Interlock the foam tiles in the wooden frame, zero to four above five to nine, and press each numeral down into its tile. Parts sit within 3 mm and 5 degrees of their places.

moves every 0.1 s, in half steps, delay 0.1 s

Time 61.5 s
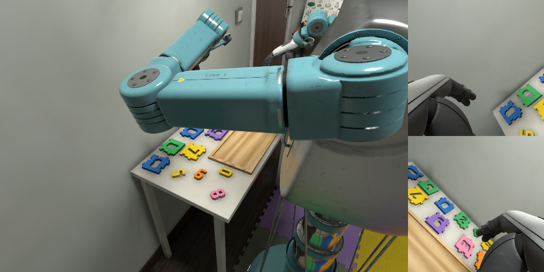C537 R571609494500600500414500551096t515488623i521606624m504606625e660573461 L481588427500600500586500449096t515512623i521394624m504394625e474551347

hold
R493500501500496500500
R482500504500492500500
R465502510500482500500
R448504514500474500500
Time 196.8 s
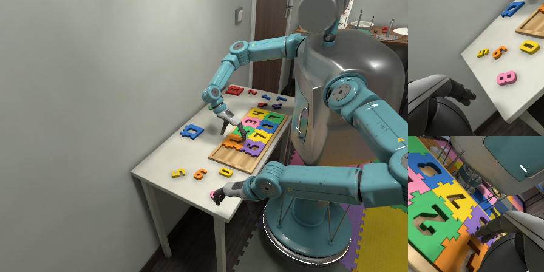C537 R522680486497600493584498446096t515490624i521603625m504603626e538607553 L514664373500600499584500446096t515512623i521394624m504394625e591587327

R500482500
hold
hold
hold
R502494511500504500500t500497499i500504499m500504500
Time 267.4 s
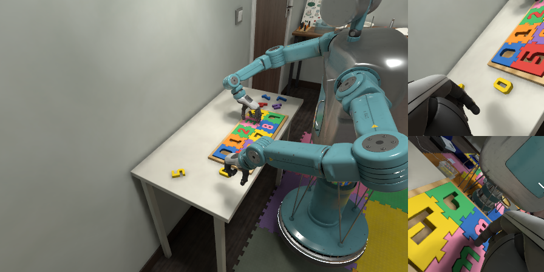C537 R549682520501600497585498447044t515505625i515585626m506543573e585619565 L517664404500600500568500426027t515482624i516424626m506456574e580587339

Rt500503500
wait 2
R493496505
R486494509t500502500
R485494511t500501500e491488495
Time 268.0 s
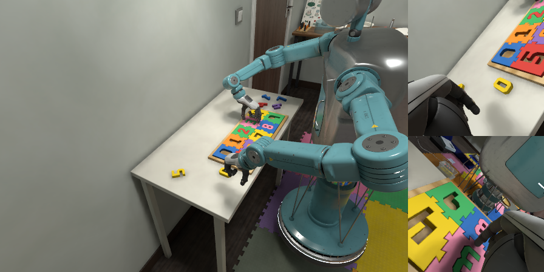C537 R549682521501600497585498447042t515507625i515586626m506543574e584619565 L517664404500600500568500426027t515482624i516424626m506456574e580587339

R485498511
R491506508
R497512503
R500510500
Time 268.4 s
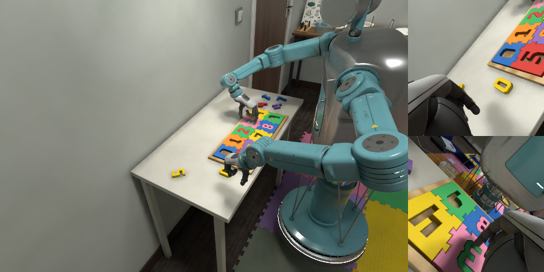C537 R546682523501600497585497447041t515508624i515586626m506543574e583618563 L517664404500600500568500426027t515482624i516424626m506456574e580587339

hold
R500494500
R500482500
R500472500
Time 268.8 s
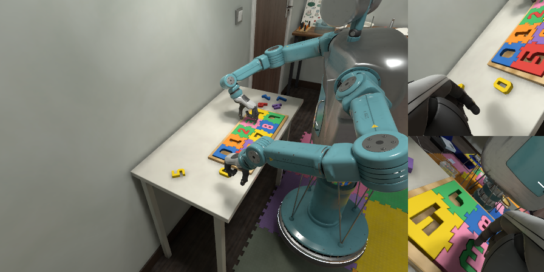C537 R546682523501600497585497447042t515508624i515586626m506543574e583618563 L517664404500600500568500426027t515482624i516424626m506456574e580587339

R500472500
R500484500
hold
hold
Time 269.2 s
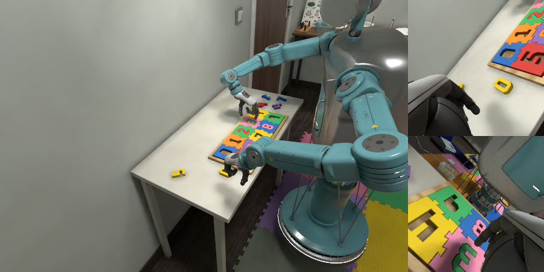C537 R546677523501600497585498447042t515508624i515586626m506543574e583616564 L517664404500600500568500426027t515482624i516424626m506456574e580587339

R505492510500502500500t500496500i500504500
R511486521500504500500
R524486540500508500500
R535488557500514500500
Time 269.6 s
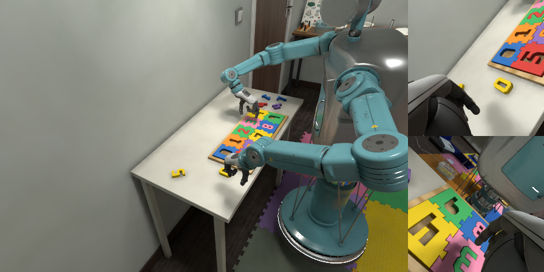C537 R547675525501600497584498446045t515506625i515589626m506543574e585615567 L517664404500600500568500426027t515482624i516424626m506456574e580587339

R546492578499520499500e562488571
R554496593500522497500e575484575
R558498603501524499500e584486572
R561498606501524499500e590486564
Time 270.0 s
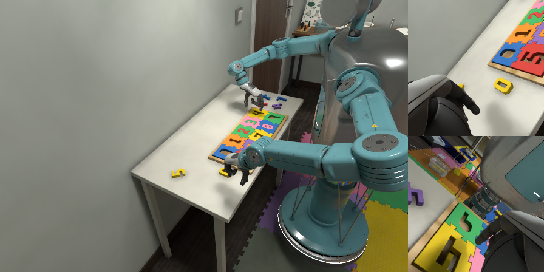C537 R558674544501600498574498433047t515505625i515590626m506543574e602612585 L517664404500600500568500426027t515482624i516424626m506456574e580587339

R561500606501524499500e588484554
R561502606501526499500e586484545
R560508604501526499500e581486535
R557516599501524499500e569488524
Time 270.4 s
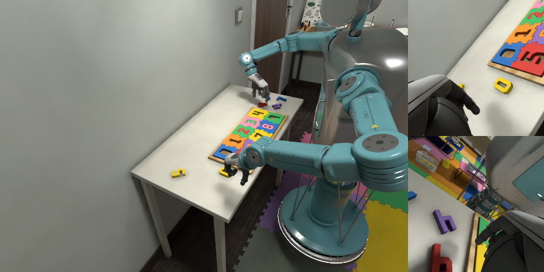C537 R571674567501600498560498420047t515504625i515590626m506543574e621609595 L517664404500600500568500426027t515482624i516424626m506456574e580587339

R549528584500520500500
R538532569500516500500
R525530547501510499500
R516522527501506499500
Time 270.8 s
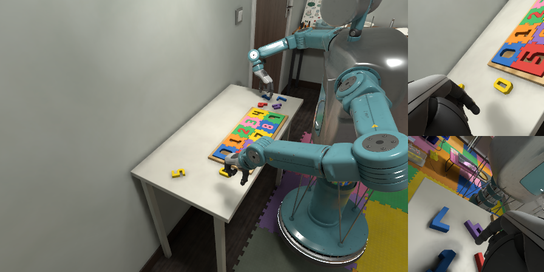C537 R580679582501600498549498413047t515504625i515590626m506543574e629608597 L517663404500600500568500426027t515482624i516424626m506456574e580587339

R508512512
hold
hold
hold
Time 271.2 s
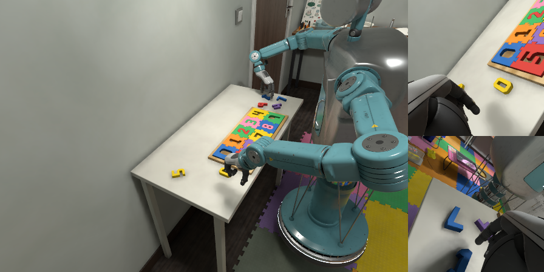C537 R582682586501600498547498412047t515504625i515590626m506543574e630609597 L517664404500600500568500426027t515482624i516424626m506456574e580587339

hold
hold
R497500500
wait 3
R503508500t500504500i500497500
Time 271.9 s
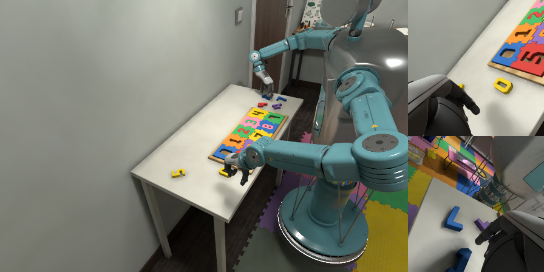C537 R582682586501600498547498412047t515504625i515590626m506543574e630609597 L517664404500600500568500426027t515482624i516424626m506456574e580587339

R503516500
R501518501500498500500t500504500
R500514500t500504500i500497500
R500508500t500504500
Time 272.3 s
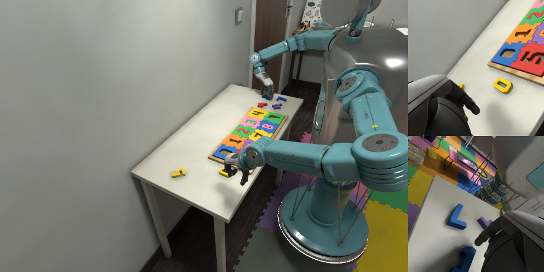C537 R582685586501600498548498412042t515508625i515587626m506543574e630610597 L517664404500600500568500426027t515482624i516424626m506456574e580587339

R500504500i500497500
Rt500503500i500497500
Rt500503500i500497500
Rt500503500i500497500
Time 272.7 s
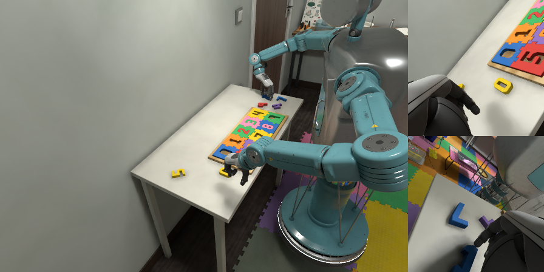C537 R582685586501600498548498412036t515512624i515583626m506543574e629611597 L517664404500600500568500426027t515482624i516424626m506456574e580587339

Rt500503500i500496500
Rt500503500i500496500
Rt501500500i500499500
Rm500500499
hold
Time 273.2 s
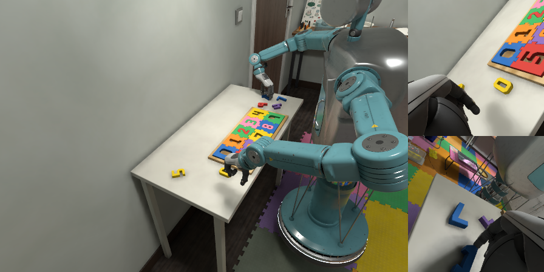C537 R582685586501600498548498412034t515514625i515581626m506543574e629611597 L517664404500600500568500426027t515482624i516424626m506456574e580587339

Rt500502500m500500498
Ri501499500
R500498500
R500478500
R500456500
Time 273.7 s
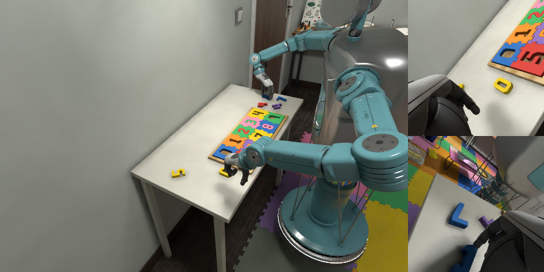C537 R582685586501600498548498412033t516514625i515581626m506544572e629611597 L517664404500600500568500426027t515482624i516424626m506456574e580587339

R497450492500506500500
R492458485500512500500
R483470471500522500500
R476480457500532500500
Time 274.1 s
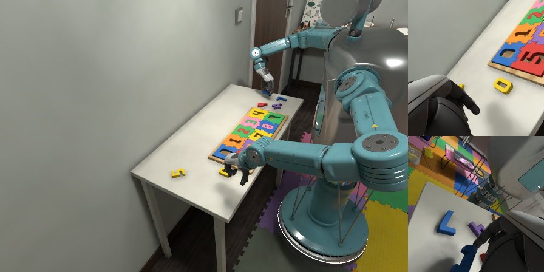C537 R581676584501600498544498410033t516514625i516581626m506544572e632607598 L517664404500600500568500426027t515482624i516424626m506456574e580587339

R467490441500544500500e507492504
R459496429500554500500
R456500420500558500500
R456500418500560500500
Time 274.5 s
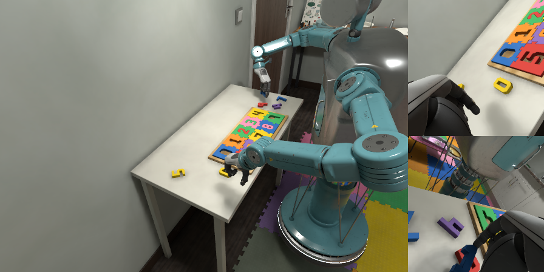C537 R574673572501600499514499401033t516514625i516581626m506544572e634606599 L517664404500600500568500426027t515482624i516424626m506456574e580588339

R454500416500562500500
R454500416501564501500
R454502416500562503500
R454500416500562503500e476502494
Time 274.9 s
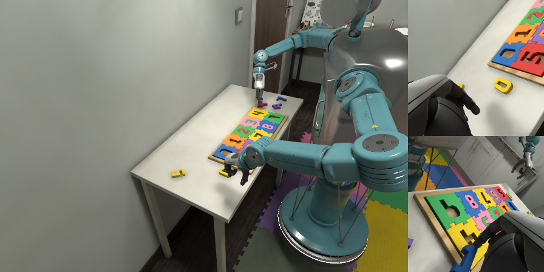C537 R565673555501600500469501405033t516514625i516581626m506544572e634607599 L517663404500600500568500426027t515482624i516424626m506456574e580588339

R454500416499560501500
R456500418500558503500e458526484
R456502418500560503500e451546477
R453500418500562503500
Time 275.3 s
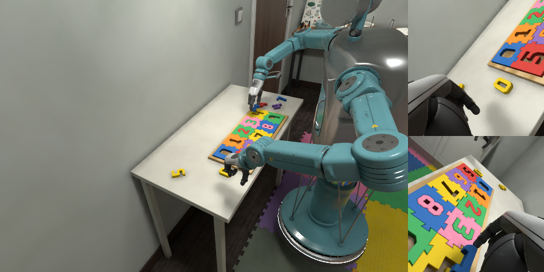C537 R555674537501600500432501427033t515514625i516581626m506544572e626610596 L517664404500600500568500426027t515482624i516424626m506456574e580587339

R451500416500562503500
R450498415502562504500
R451500416502564504500
R451500416500564503500i499498500
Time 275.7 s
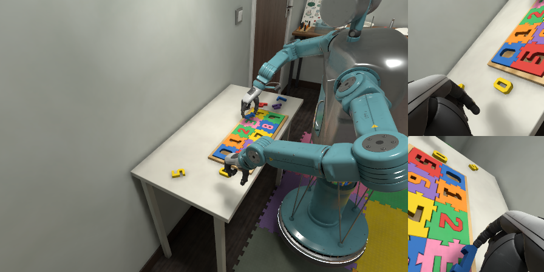C537 R544673517500600500405500470033t515514625i516581626m506544572e607625582 L517663404500600500568500426027t515482624i516424626m506456574e580588339

R451500416500564503500
R451500416501562501500t501501500e416536377
R453504418503562503500t500502500e420516373
R456506420503560503500e433510371
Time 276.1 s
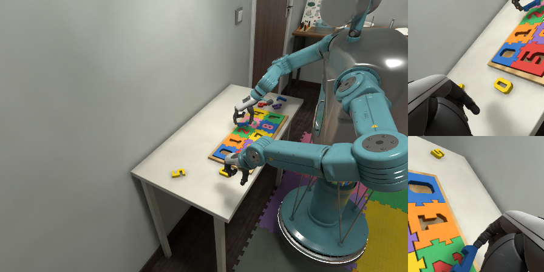C537 R533673499500600499401500516033t516514625i515580626m506544572e589633558 L517663404500600500568500426027t515482624i516424626m506456574e580587339

R462512429501552501500e453512381
R470516441501542501500e471508397
R479514460501530501500e483500429
R487510475501518501500e489494458
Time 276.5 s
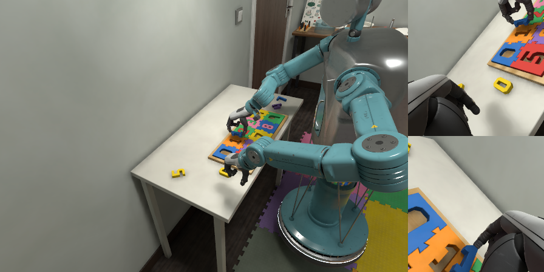C537 R526676486499600501412499547032t516515625i515580626m506544572e582635540 L517664404500600500568500426027t515482624i516424626m506456574e580588339

R494506489501508501500e493494481
hold
hold
R500506500497500500500
